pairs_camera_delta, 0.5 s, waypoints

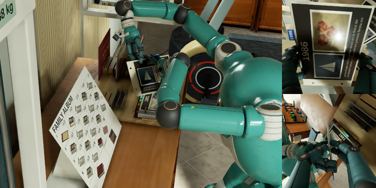R -8 -140 1912, 28 96 -6, -41 18 89, 5, tips 0 -11 145, 12 10 146, -12 12 147. L 50 -80 1938, -43 18 89, 25 97 -8, 126, tips 0 83 140, 12 -81 142, -12 -82 142. Base. Camera 1104, 5 -85 -53

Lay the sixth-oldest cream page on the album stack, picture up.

R: position x=-4 y=-14 z=+1 grip=+12 thumb thumb_x=+0 thumb_y=-6 thumb_z=+0 index index_x=+0 index_y=+6 index_z=+0 middle middle_x=+0 middle_y=+4 middle_z=+0 | L: position x=+0 y=+0 z=+0 rotation rx=+0.1 ry=-0.4 rz=-0.3 thumb thumb_x=+0 thumb_y=-14 thumb_z=+6 index index_x=+0 index_y=+11 index_z=+4 middle middle_x=+0 middle_y=+10 middle_z=+4 | base forward=+0 left=+0 turn_left=+0.0
